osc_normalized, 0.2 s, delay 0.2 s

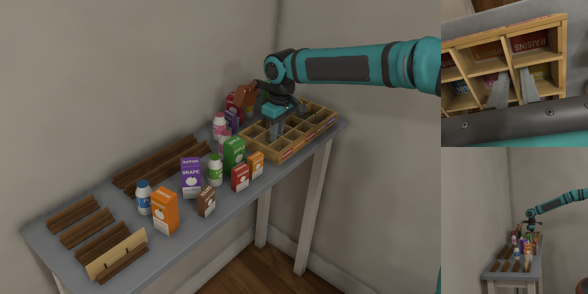R 657 85 41, 0 0 -100, -31 95 0, 18. Camera -95 701 685, 71 -40 -58, -49 -87 0

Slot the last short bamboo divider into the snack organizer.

[-0.007, 0.021, 0.147, -0.002, 0.005, -0.022, 0.68]
